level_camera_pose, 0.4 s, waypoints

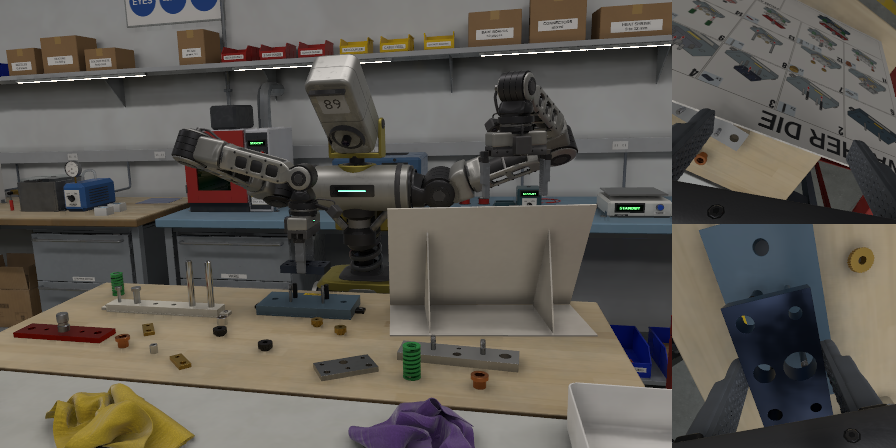R -85 354 1338, -1 100 -1, -25 -1 -97, 59. L 361 173 1184, 0 100 0, 100 0 8, 110. Base. Camera 467, -1 19 98, 100 4 0
R479588584499600499475499403059 L590543546500600500600500508110 B500500500

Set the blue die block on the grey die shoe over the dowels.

R480594585500600499475499403049
